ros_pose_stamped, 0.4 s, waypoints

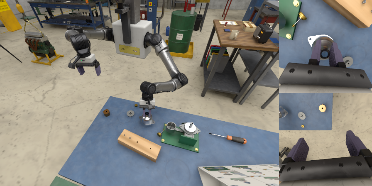R 604 24 361, 4 7 -100, 26 -96 -5, 94. L 580 374 116, 41 14 -90, 32 -95 0, 23. Base. Camera 1057 555 787, -65 -31 -69, -41 91 -2
right_pose: {position: {x: 0.6041, y: 0.0237, z: 0.3615}, orientation: {x: -0.990, y: -0.132, z: -0.023, w: 0.030}}
right_gripper: {position: 0.0940}
left_pose: {position: {x: 0.5799, y: 0.3735, z: 0.1160}, orientation: {x: -0.962, y: -0.158, z: -0.220, w: 0.038}}
left_gripper: {position: 0.0230}
base: {forward: 0.0000, left: 0.0000, turn_left: 0.000}

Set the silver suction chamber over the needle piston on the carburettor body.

left_pose: {position: {x: 0.5786, y: 0.4609, z: 0.2292}, orientation: {x: -0.956, y: -0.189, z: -0.218, w: 0.044}}
left_gripper: {position: 0.0154}
